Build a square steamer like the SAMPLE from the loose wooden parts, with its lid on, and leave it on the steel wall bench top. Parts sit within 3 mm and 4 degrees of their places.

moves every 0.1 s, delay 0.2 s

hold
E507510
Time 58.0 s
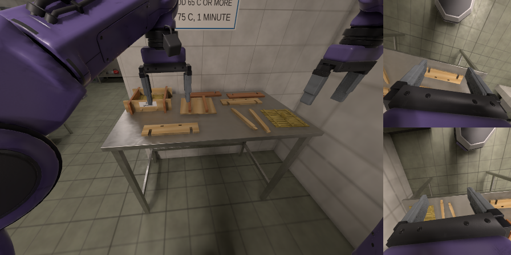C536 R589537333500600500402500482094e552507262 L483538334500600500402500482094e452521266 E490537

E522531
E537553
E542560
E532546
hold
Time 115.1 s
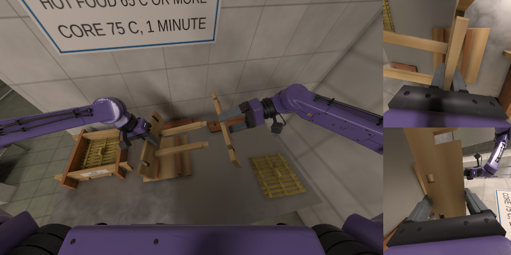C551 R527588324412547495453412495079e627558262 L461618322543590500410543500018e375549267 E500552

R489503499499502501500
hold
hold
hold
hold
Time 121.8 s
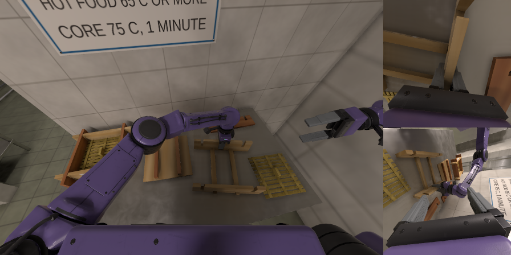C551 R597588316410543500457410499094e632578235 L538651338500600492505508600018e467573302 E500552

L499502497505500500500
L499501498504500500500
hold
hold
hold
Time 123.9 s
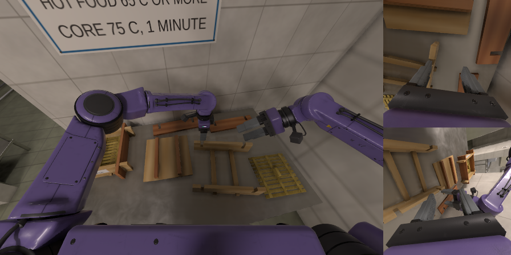C551 R543598321421561499439421499058e631566251 L510635350500600502496498600071e441556307 E500552

R436511505501501493497e470470551 L434501529501493501508
R445509504501500495500 L434501529501494500500
R457507503501500496500 L434501529501494500507
R474504502 L435501529501494500500
L437504528501494501500
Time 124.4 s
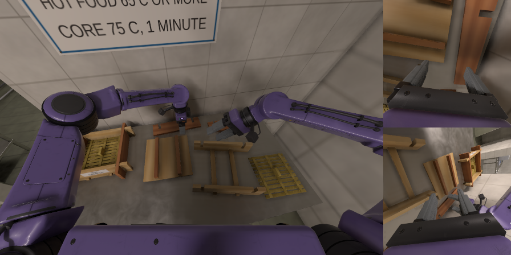C551 R517603323428569499431428500050e621553271 L483635362500600503487497599087e424556306 E500552

L448519523501494501500e483515498
L462535517501494501500e491522501
L478543510501495501500e498527504
R500500500 L490540505
L498527501
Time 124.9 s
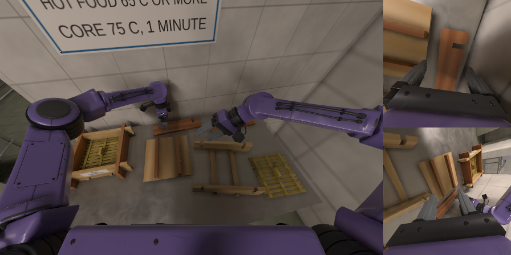C551 R510604324429571500429429499050e617550277 L459640373499600504478496598094e414560305 E500552

hold
hold
hold
hold
hold
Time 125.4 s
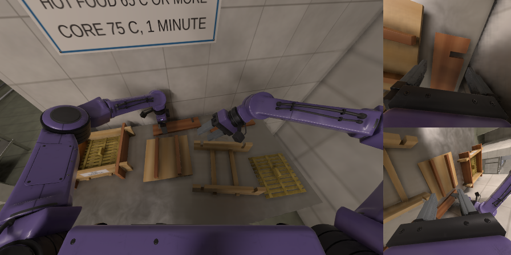C551 R510604323429571500429429500050e617550276 L457651374499600504476496597094e415566305 E500552

L500507501
L500514501
L500520502
L500520502500499499500
L500514502
hold
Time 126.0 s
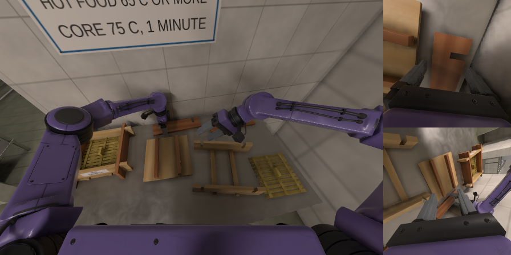C551 R510604324429571500429429500050e617550276 L457654374499600504476496597094e416568306 E500552

hold
L501500499500500500460
L500500499500500500460
L500500500500500500460
L500500500500500500490
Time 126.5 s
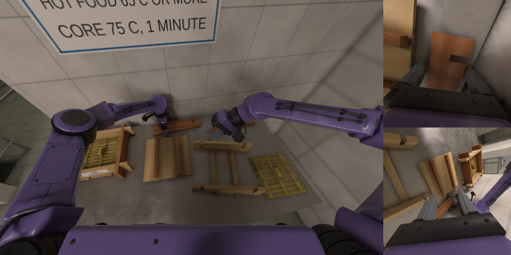C551 R510604324429571500429429499050e617550276 L457658374499600504475496597082e417570306 E500552

L500499500500500500490
L500492500500500500490
L500482500
L500469500
L500460500e493481497
L500461500e493482496
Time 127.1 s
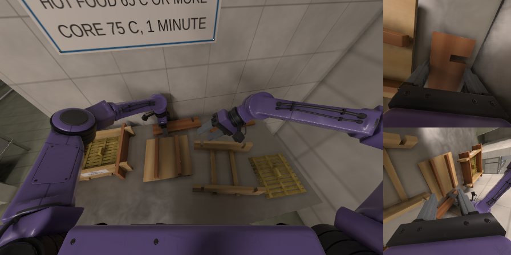C551 R510604323429571500429429500050e617550276 L457656374499600504475496597080e416569306 E500552

L500468500e495486497
L500480500e497491498
hold
hold
hold
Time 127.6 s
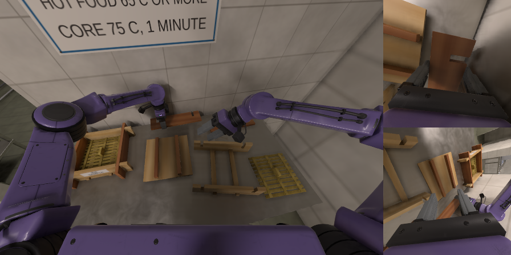C551 R510604324429571500429429499050e617550276 L457643374499600504475496597080e414562305 E500552

hold
R499500503 L504497493498497498500
R499500505 L508495485496493497500
R499500505 L514491474493488495500
L518488467491484494500
L521486462490481493500
